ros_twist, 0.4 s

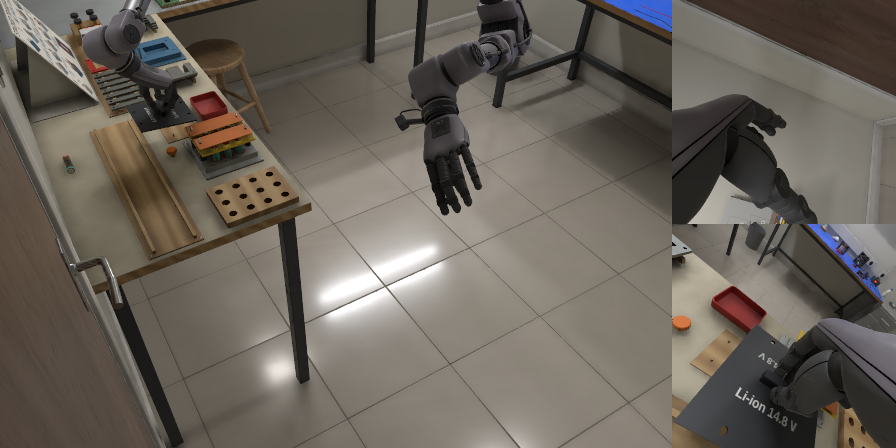R 186 -471 928, 7 -3 -100, -76 65 -7, 7, tips 15 37 124, 21 59 126, 5 59 125, -12 42 56, -28 40 52. L 480 333 1080, 34 53 -78, -92 2 -39, 96, tips 15 12 123, 26 -105 124, 5 -106 125, -16 -106 122, -40 -102 103. Base. Camera 1303 415 1778, -68 -25 -69, -33 94 -2

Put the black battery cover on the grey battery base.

right_twist: {linear: {x: 0.011, y: 0.239, z: -0.002}, angular: {x: 0.10, y: 0.06, z: 0.01}}
right_gripper: {position: 0.000}
right_thumb: {thumb_x: 0.000, thumb_y: 0.000, thumb_z: 0.000}
right_index: {index_x: 0.000, index_y: 0.000, index_z: 0.000}
right_middle: {middle_x: 0.000, middle_y: 0.000, middle_z: 0.000}
right_ring: {ring_x: 0.000, ring_y: 0.000, ring_z: 0.000}
right_little: {little_x: 0.000, little_y: 0.000, little_z: 0.000}
left_twist: {linear: {x: 0.000, y: 0.000, z: 0.000}, angular: {x: 0.00, y: 0.00, z: 0.00}}
left_gripper: {position: 0.096}
left_thumb: {thumb_x: 0.000, thumb_y: 0.000, thumb_z: 0.000}
left_index: {index_x: 0.000, index_y: 0.000, index_z: 0.000}
left_middle: {middle_x: 0.000, middle_y: 0.000, middle_z: 0.000}
left_ring: {ring_x: 0.000, ring_y: 0.000, ring_z: 0.000}
left_little: {little_x: 0.000, little_y: 0.000, little_z: 0.000}
cmd_vel: {linear: {x: 0.000, y: 0.000}, angular: {z: 0.000}}
